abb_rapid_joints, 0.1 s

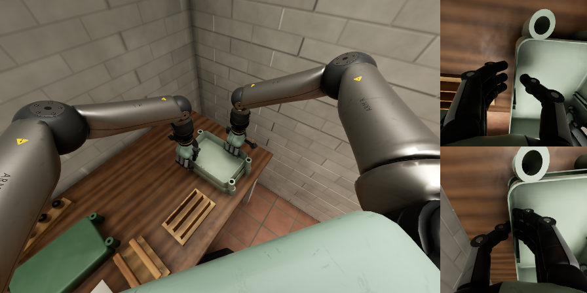R joints 94 31 -125 84 -57 6 18, 572 -230 93, 1 0 -100, -59 81 0, 0, tips 0 -8 144, 23 6 146, 0 6 146, -23 6 146. L joints 89 0 -114 69 -66 6 -73, 564 -14 110, 1 0 -100, 60 -80 0, 21, tips 0 20 145, 23 -19 146, 0 -19 146, -23 -19 147. Torso joints 734. Base. Camera 129 -23 753, 59 -17 -79, -28 -96 0
T_ROB_R: MoveAbsJ [93.9,30.6,-124.9,84.3,-57.0,6.0,18.3], vmax, fine, tool0;
T_ROB_R: g_MoveTo 0.0;
T_ROB_R: Set_thumb [0.0,-7.8,143.7];
T_ROB_R: Set_index [23.0,5.9,146.0];
T_ROB_R: Set_middle [0.0,6.0,146.0];
T_ROB_R: Set_ring [-23.0,6.1,146.0];
T_ROB_L: MoveAbsJ [88.8,0.4,-114.4,68.8,-66.5,6.5,-73.2], vmax, fine, tool0;
T_ROB_L: g_MoveTo 21.3;
T_ROB_L: Set_thumb [0.0,20.4,144.8];
T_ROB_L: Set_index [23.0,-18.9,146.4];
T_ROB_L: Set_middle [0.0,-18.6,146.3];
T_ROB_L: Set_ring [-23.0,-18.8,146.7];
Set_torso [734.0];
Set_base [0.0,0.0,0.0];

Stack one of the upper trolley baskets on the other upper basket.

T_ROB_R: MoveAbsJ [93.9,30.7,-124.9,84.6,-57.0,5.6,18.5], vmax, fine, tool0;
T_ROB_R: Set_thumb [0.0,28.3,114.7];
T_ROB_R: Set_index [23.0,-16.9,133.1];
T_ROB_R: Set_middle [0.0,-16.8,133.1];
T_ROB_R: Set_ring [-23.0,-16.7,133.2];
T_ROB_L: MoveAbsJ [92.0,1.6,-112.3,71.9,-69.2,7.8,-72.0], vmax, fine, tool0;
T_ROB_L: g_MoveTo 29.9;
T_ROB_L: Set_thumb [0.0,25.0,145.1];
T_ROB_L: Set_index [23.0,-22.9,146.7];
T_ROB_L: Set_middle [0.0,-22.7,146.6];
T_ROB_L: Set_ring [-23.0,-22.8,147.0];
